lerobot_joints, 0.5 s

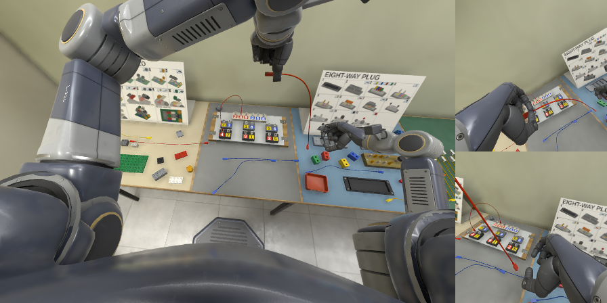R joints 92 49 -77 100 78 -68 6, 455 -315 232, 0 50 -87, 100 0 0, 12, tips 17 28 107, 18 66 108, 6 43 74, -10 40 66, -21 39 59. L joints 4 105 -66 90 69 -102 83, 453 -78 488, -1 -17 -99, -100 0 1, 0, tips 18 -37 106, 19 -52 108, 7 -45 63, -10 -43 56, -22 -42 51. Torso joints 648. Base. Camera 99 4 730, 49 5 -87, 9 -100 0
{"right_j1.pos": 91.8, "right_j2.pos": 49.4, "right_j3.pos": -77.1, "right_j4.pos": 100.2, "right_j5.pos": 77.5, "right_j6.pos": -68.2, "right_j7.pos": 6.5, "right_grip.pos": 13, "right_thumb_x.pos": 17.3, "right_thumb_y.pos": 27.5, "right_thumb_z.pos": 106.8, "right_index_x.pos": 17.7, "right_index_y.pos": 66.4, "right_index_z.pos": 107.9, "right_middle_x.pos": 6.2, "right_middle_y.pos": 43.4, "right_middle_z.pos": 74.3, "right_ring_x.pos": -9.9, "right_ring_y.pos": 40.1, "right_ring_z.pos": 66.0, "right_little_x.pos": -21.4, "right_little_y.pos": 39.3, "right_little_z.pos": 59.2, "left_j1.pos": 4.3, "left_j2.pos": 105.4, "left_j3.pos": -65.7, "left_j4.pos": 90.0, "left_j5.pos": 68.6, "left_j6.pos": -102.4, "left_j7.pos": 83.5, "left_grip.pos": 0, "left_thumb_x.pos": 17.6, "left_thumb_y.pos": -37.0, "left_thumb_z.pos": 106.0, "left_index_x.pos": 19.0, "left_index_y.pos": -52.0, "left_index_z.pos": 108.0, "left_middle_x.pos": 6.8, "left_middle_y.pos": -44.7, "left_middle_z.pos": 62.8, "left_ring_x.pos": -10.1, "left_ring_y.pos": -42.8, "left_ring_z.pos": 55.7, "left_little_x.pos": -21.8, "left_little_y.pos": -41.6, "left_little_z.pos": 50.6, "t1.pos": 648.0, "forward.pos": 0.0, "left.pos": 0.0, "turn_left.pos": 0.0}

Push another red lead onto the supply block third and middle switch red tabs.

{"right_j1.pos": 92.2, "right_j2.pos": 48.5, "right_j3.pos": -77.9, "right_j4.pos": 99.8, "right_j5.pos": 76.9, "right_j6.pos": -67.6, "right_j7.pos": 5.6, "right_grip.pos": 13, "right_thumb_x.pos": 17.3, "right_thumb_y.pos": 27.5, "right_thumb_z.pos": 106.8, "right_index_x.pos": 17.7, "right_index_y.pos": 66.5, "right_index_z.pos": 108.0, "right_middle_x.pos": 6.2, "right_middle_y.pos": 43.4, "right_middle_z.pos": 74.4, "right_ring_x.pos": -9.9, "right_ring_y.pos": 40.1, "right_ring_z.pos": 66.1, "right_little_x.pos": -21.2, "right_little_y.pos": 39.3, "right_little_z.pos": 59.3, "left_j1.pos": 3.0, "left_j2.pos": 107.6, "left_j3.pos": -64.2, "left_j4.pos": 86.5, "left_j5.pos": 69.6, "left_j6.pos": -103.2, "left_j7.pos": 81.6, "left_grip.pos": 0, "left_thumb_x.pos": 17.7, "left_thumb_y.pos": -41.1, "left_thumb_z.pos": 104.1, "left_index_x.pos": 20.1, "left_index_y.pos": -46.1, "left_index_z.pos": 103.2, "left_middle_x.pos": 6.8, "left_middle_y.pos": -44.8, "left_middle_z.pos": 62.8, "left_ring_x.pos": -10.2, "left_ring_y.pos": -43.5, "left_ring_z.pos": 55.6, "left_little_x.pos": -21.4, "left_little_y.pos": -41.6, "left_little_z.pos": 50.6, "t1.pos": 648.5, "forward.pos": 0.1, "left.pos": 0.0, "turn_left.pos": 0.0}
